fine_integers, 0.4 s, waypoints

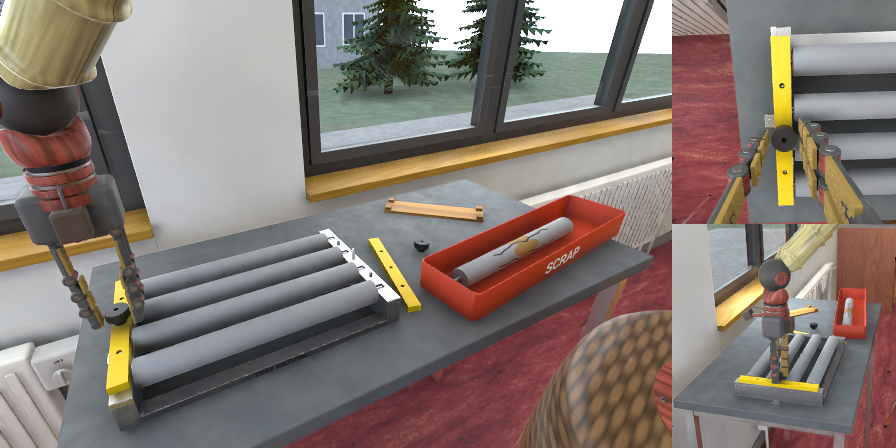R 636 337 936, 1 0 -100, -24 -97 0, 37. Camera 141 354 1254, 68 -57 -46, -66 -75 -3
63607,33680,93597,31180,-3806,87,3704

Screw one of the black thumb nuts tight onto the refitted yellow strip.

63638,33705,93625,31125,4432,58,2009
